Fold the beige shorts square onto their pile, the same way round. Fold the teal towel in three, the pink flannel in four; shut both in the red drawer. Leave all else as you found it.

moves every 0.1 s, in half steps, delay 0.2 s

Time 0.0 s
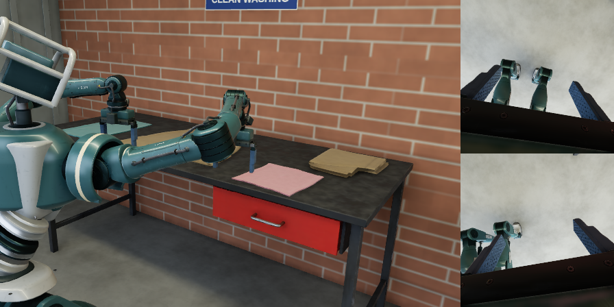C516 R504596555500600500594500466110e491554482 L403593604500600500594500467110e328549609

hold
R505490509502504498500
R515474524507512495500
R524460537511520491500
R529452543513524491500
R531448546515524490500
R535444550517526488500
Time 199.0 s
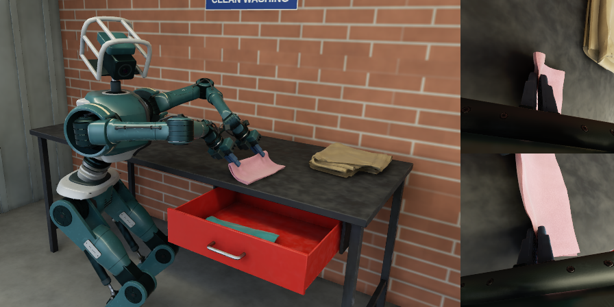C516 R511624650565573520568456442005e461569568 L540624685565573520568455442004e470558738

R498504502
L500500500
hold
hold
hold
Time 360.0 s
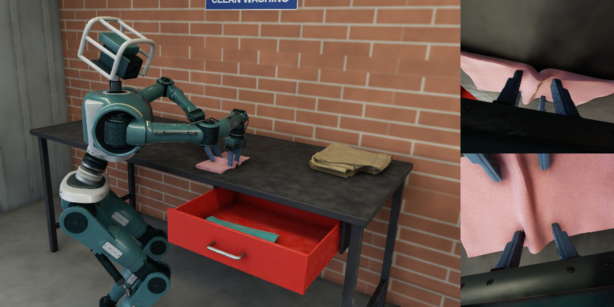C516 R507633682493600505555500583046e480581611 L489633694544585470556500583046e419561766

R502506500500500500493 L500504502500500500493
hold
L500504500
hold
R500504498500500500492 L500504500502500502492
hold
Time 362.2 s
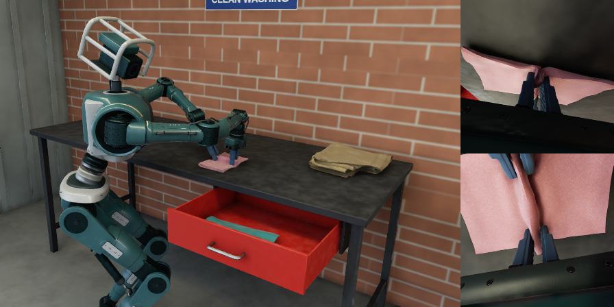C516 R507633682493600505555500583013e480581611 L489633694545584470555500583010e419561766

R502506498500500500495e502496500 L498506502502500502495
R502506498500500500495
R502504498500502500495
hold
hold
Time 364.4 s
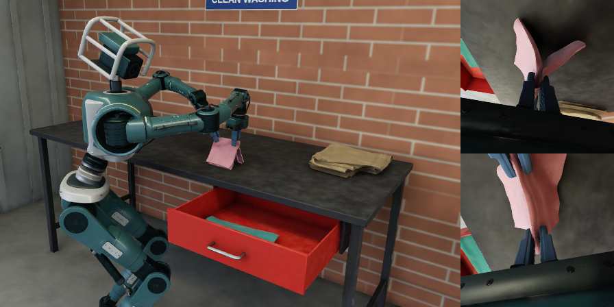C516 R508610681494600507558498582010e481569610 L490609693544585471558498582009e416553765

R517470476503510494500 L516470484504508496500
R519480472504512496500 L518478480504512496500
R522486466504514496500 L525484475504514496500e528482479
R526490461505516494500 L530488469504516496500e533480475
R529490455505518494500 L534490466505516494500
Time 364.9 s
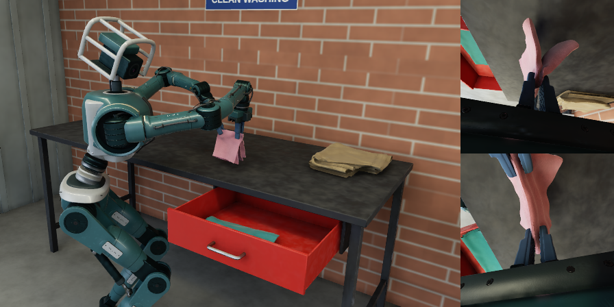C516 R511601675497599510563494578010e482564604 L495601689545584470563494578009e420548762

R530492451504516496500 L536492464505516494500
R530494451504516496500 L536494462504516496500
R529496453505516494500 L536496462506516497500
R527498455503516494500 L536498464505516494500
R525500458502514496500 L532500465503514494500
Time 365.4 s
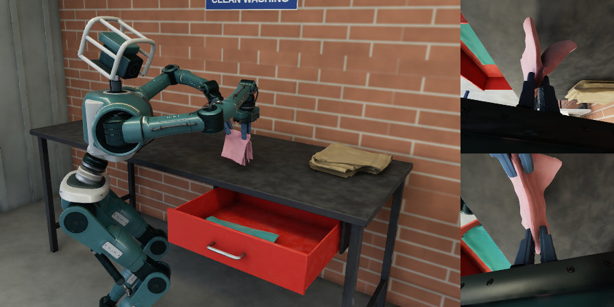C516 R519598662503599515573488567010e485564591 L505598678543584467573489567009e430545754

R522500460502514498500 L530502469502512496500
R522500462502514498500 L530502469504512496500
R522500464502512496500 L527500471502512496500
R522500466500510496500 L525500473502512496500
R520502468500510496500 L523502474502510496500
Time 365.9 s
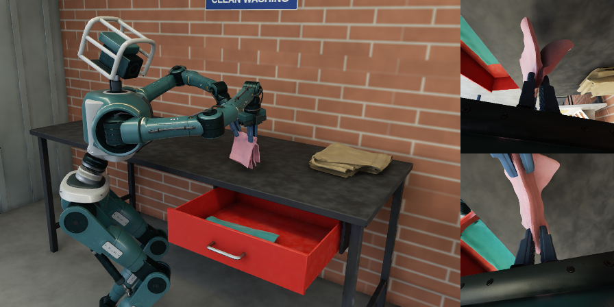C516 R526598651507598517580484557010e485565581 L513598669542584465580484558009e440545746

R518502468502510498500e497498472 L523502474502510498500
R515500471502510498500 L521502476502510498500
R515498475500510498500 L518502480502508496500
R510500485500506498500 L511500491
L504500498
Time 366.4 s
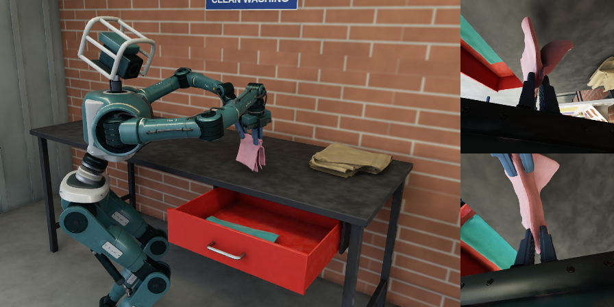C516 R530598643511598517584482551010e485565574 L519598661540583462584482550009e446546740

hold
hold
hold
hold
hold
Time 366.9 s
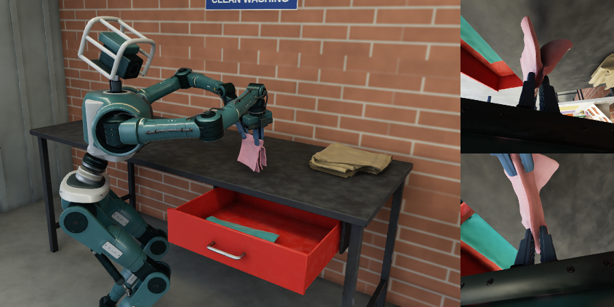C516 R531598642512598517585481549010e484566572 L520598660541583462585481550009e447547738

hold
hold
hold
hold
hold
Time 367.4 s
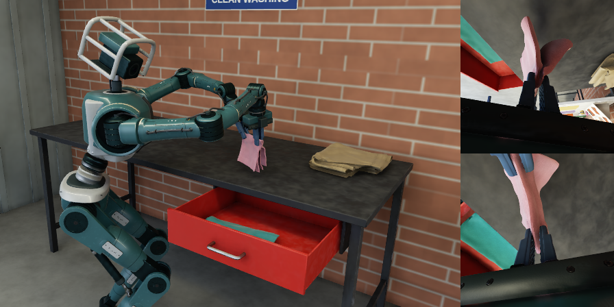C516 R531598642512598517585481549010e484566572 L520598660541583462585481550009e447547738

hold
hold
hold
hold
hold
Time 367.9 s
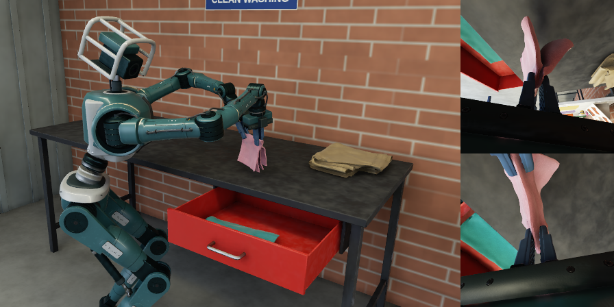C516 R531598642512598517585481549010e484566572 L520598660541583462585481550009e447547738

hold
hold
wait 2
B499499500
B495495501
L500502502502502500500 B489488501
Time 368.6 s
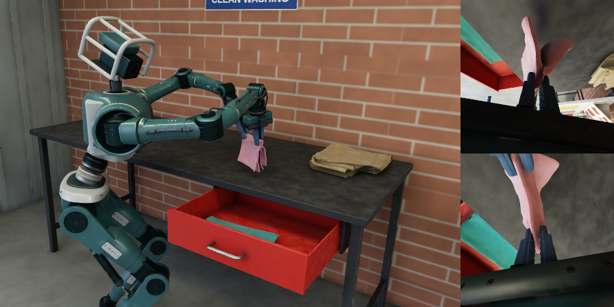C516 R531598642512598517585481549010e484566572 L520598660541583462585481550009e447547738

B483481502
B477475503
B473471503
B471468503
B469466504
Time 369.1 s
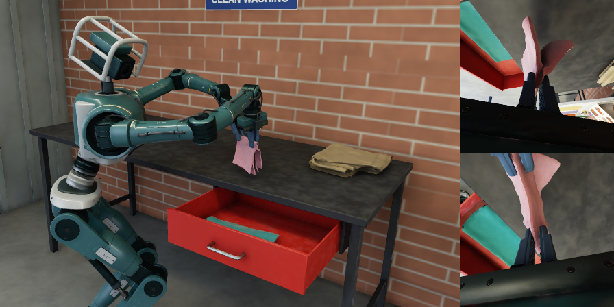C516 R524598632511598517585481550010e479566564 L513598651541583462585481550009e441547730

B469466504
B469467503
B472470503
L500502502 B475473503
B479477503
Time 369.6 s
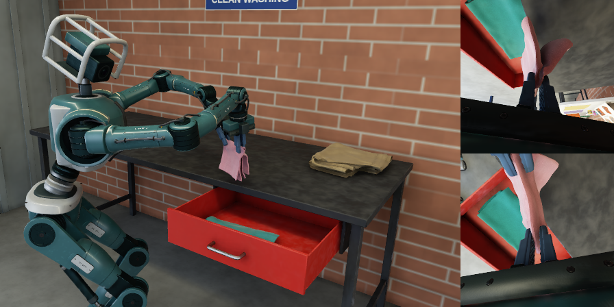C516 R511598613511598518584481551010e467566544 L499598631541583463584481551009e427547710

B484483502
B490490501
B497496500
B500497501
B500494502
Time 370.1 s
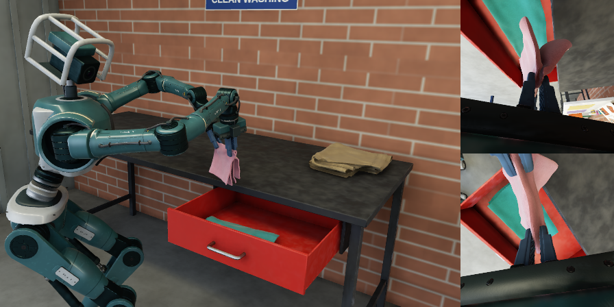C516 R504598603511598518584481552010e459566532 L492598621542583463584481552009e418547697

B500489504
B499483505
B499479506
B499475507
B499472509
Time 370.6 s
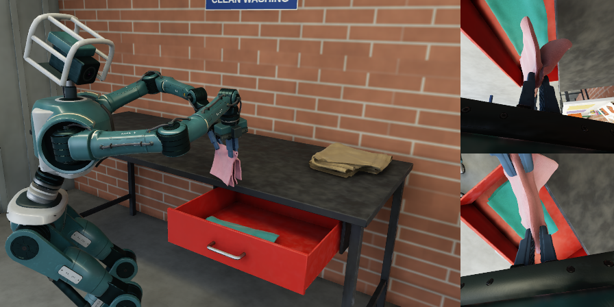C516 R505598599511598518583481553010e461566529 L493598617542583463583481553009e417547693

B498469510
B498467510
B499465511
B499464511
B499464512
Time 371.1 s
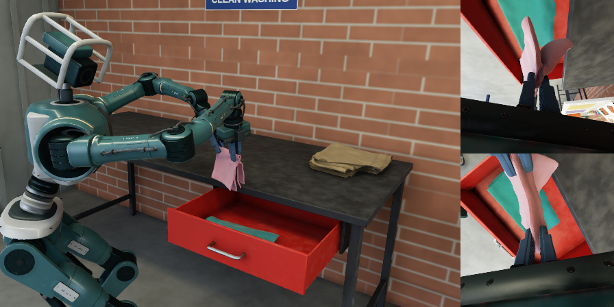C516 R507598588510598518581481555010e466566517 L495598606543583465581481555009e417547679

B499464512
B499464511
B499465510
B499466510
B499469510
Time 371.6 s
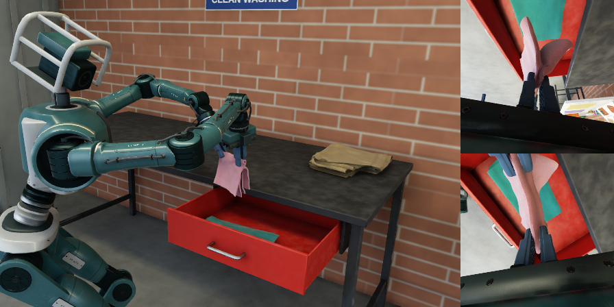C516 R511598575509598518579481559010e473566502 L498598592544583467579481558008e417547662

B499472509
B499476508
B499480507
B499484505
B499488503
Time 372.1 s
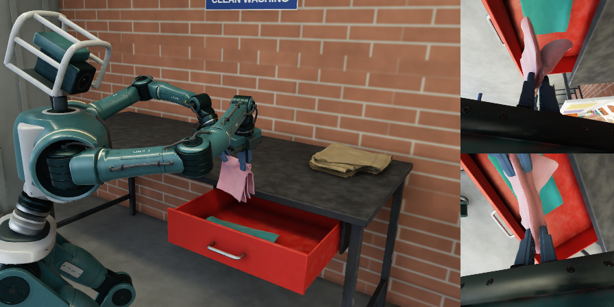C516 R515598565509598519577481561010e479566490 L501598581546583468577481561008e417547648

B500492502
hold
B501498502
B503494504
B506489506
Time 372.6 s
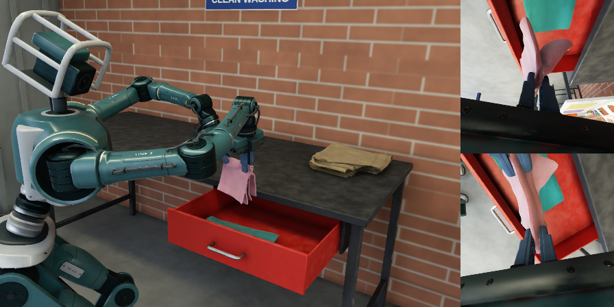C516 R516598562509598519576481562010e481566485 L502598578546583469576481562008e417547643

B509484509
B512480511
B514477513
B516474515
B517471517
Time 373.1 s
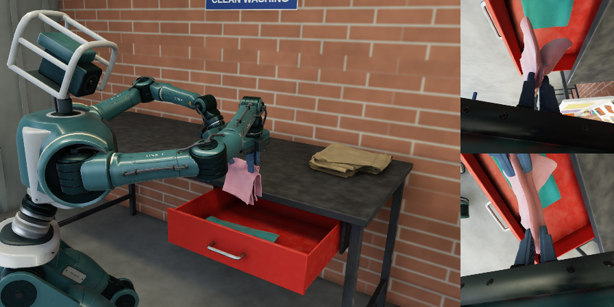C516 R520598561508598519575481564010e488566484 L506598577547583470575481564008e420547639

B519468518
B520466519
B521465520
B522464521
B522463522
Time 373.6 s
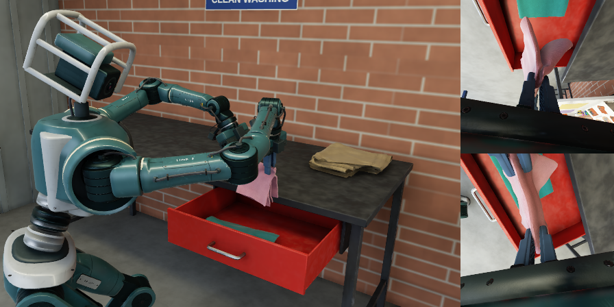C516 R535598558507598520570481569010e506566479 L519598573549583473570481569008e428547630

B522463522
B522463521
B521464520
B520466519
B519468519
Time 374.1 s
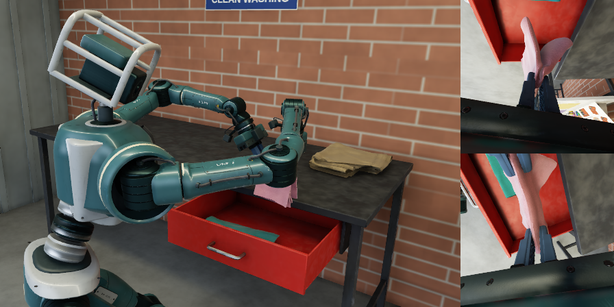C516 R551598556505598520564481574010e529566476 L534598570551583478564481574008e439547620

B518471517
B516474515
B514476514
B512480512
B510484509
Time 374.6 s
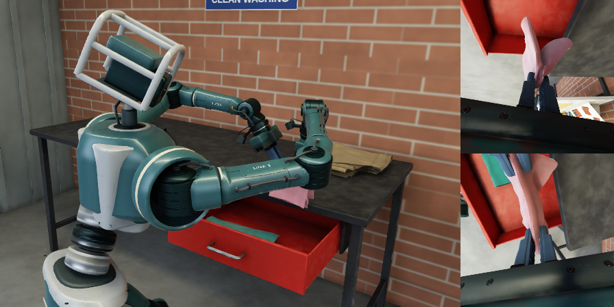C516 R564598556504598521559481579009e548566474 L546598568552583481559481578008e448547612

B507488507
B504492505
B502496502
hold
hold
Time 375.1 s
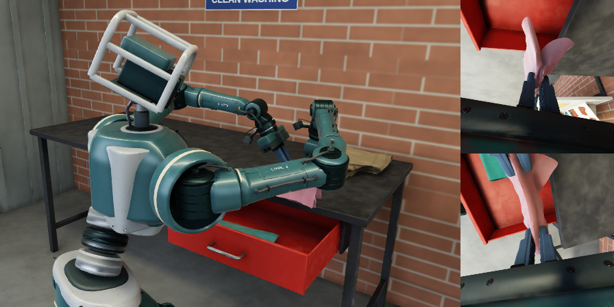C516 R570598556503598521557481580009e557566474 L552598568553583483557481580008e453547608

R500500500500500500500 L500500500500500500500
hold
hold
hold
hold
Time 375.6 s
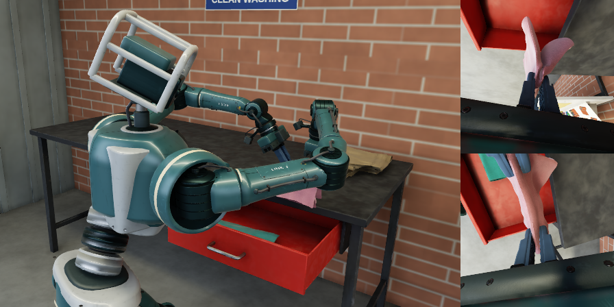C516 R570598556503598521557481580009e557566474 L552598568552583482558481580008e453547608

hold
hold
hold
hold
hold
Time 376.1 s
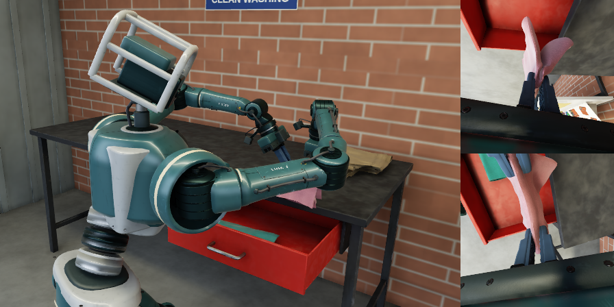C516 R570598556503598521557481580009e557566474 L552598568552583482557481580008e453547608

R502510498 L500510500
R504520498502498498500 L502520498502498498500
R506526499504498496500 L506526499504498496500
R506528497504498496500 L506528499
R506530497504498496500 L504530498504498498500
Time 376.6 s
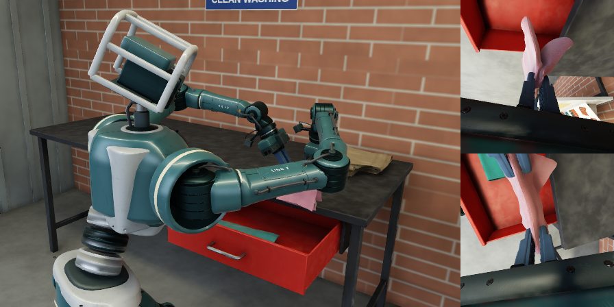C516 R570600556503598521557481580009e557567473 L552600568553583483557480580008e453548608

R506534499504498496500 L504534498504496496500
R506534499504498496500 L504536500504496496500
R504536498504498496500 L504536500504498496500
R504536500505498494500 L504536500504498496500
R504538502505498494500 L504538502506496497500
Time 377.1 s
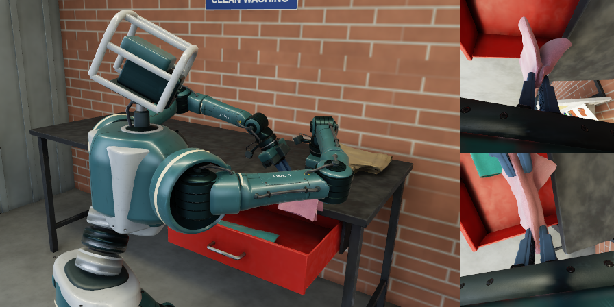C516 R572610556506597525555476580009e559572469 L554610567556582487555475580008e456550608

R506538505507498495500 L504538504509498495500
R506540505511500493500 L503538506509498493500e509502495
R505540509511500491500 L505540509509498493500
R507540509511500493500 L507540511511500493500
R509538511511500493500e501514490 L507538513511500493500
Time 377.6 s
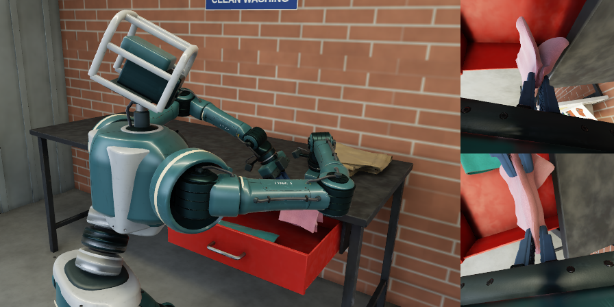C516 R573621557511594531553468578009e559579466 L555620568559580493553468579008e458552607

R509538513511500493500e499518488 L507538513511500493500
R509536513511500493500e499520492 L509536513511498493500
R509536513511500493500 L508538515511498493500
R509532513511500491500 L508534515509500493500
R511532513511500491500 L508532515509500493500
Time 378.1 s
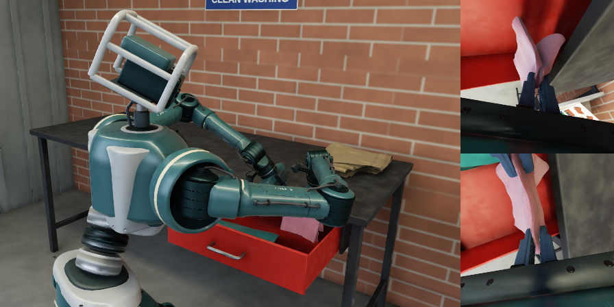C516 R575631560515591538552460575009e559584464 L557630571563577499551459576008e461557606

R511530513509500493500 L510530515511498493500
R510530515509500493500 L510528515511500493500
R510526515509500493500 L508526515509500495500e508520497
R510524515509500495500 L508524517509500495500
R511520513509500495500 L508522515509500495500
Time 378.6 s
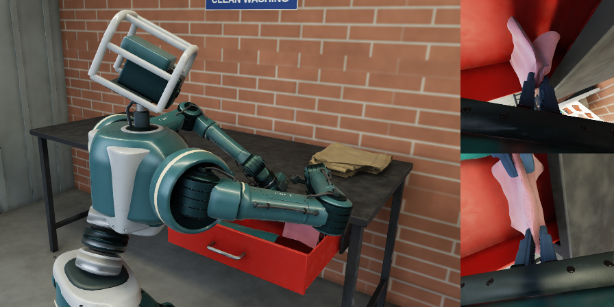C516 R578640564521586546548450572009e558589464 L559640575568573505548449571008e463565606

R509518511509500495500 L507520513507498495500
R505510507 L505510509
hold
L500498500502500500500
hold
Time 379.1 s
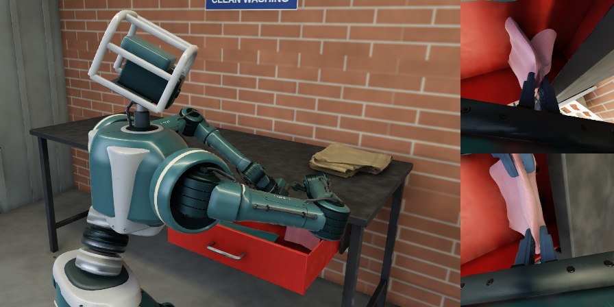C516 R580645567524583551547445569009e557593464 L561645578570570509546445569008e464570606

hold
hold
hold
hold
hold
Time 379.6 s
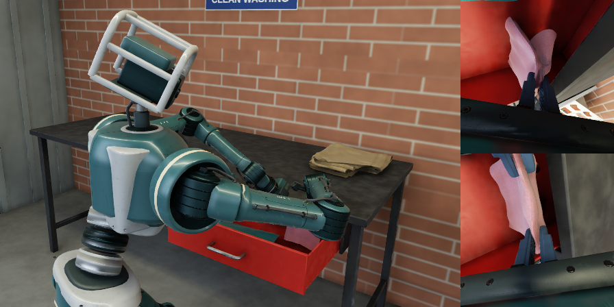C516 R579645567524583551547445569009e557593464 L561645578570571509547445569008e464570606

hold
R505500507504500496500 L503500508504500496500
R511502513507500495500 L508502515507500495500
R510504515507500495500 L508504515509500495500
R509504511507500495500 L509506511509500495500
